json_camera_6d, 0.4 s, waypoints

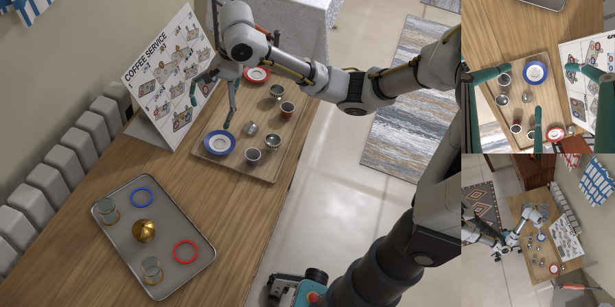R -37 -128 1136, -17 58 80, -37 -79 49, 117, tips 0 -65 199, 56 32 199, -56 33 200. Base. Camera 1049, 5 -60 -80
{"arm": {"position": [-0.037, -0.128, 1.136], "rotation": [-0.914, 0.209, -0.348, -0.368, -0.790, 0.490], "gripper": 0.117, "thumb": [0.000, -0.065, 0.199], "index": [0.056, 0.032, 0.199], "middle": [-0.056, 0.033, 0.200]}, "base": [0.000, 0.000, 0.000]}

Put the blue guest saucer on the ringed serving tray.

{"arm": {"position": [-0.025, -0.151, 1.153], "rotation": [-0.944, 0.234, -0.233, -0.326, -0.767, 0.552], "gripper": 0.117, "thumb": [0.000, -0.065, 0.199], "index": [0.056, 0.033, 0.199], "middle": [-0.056, 0.033, 0.200]}, "base": [0.000, 0.000, 0.000]}
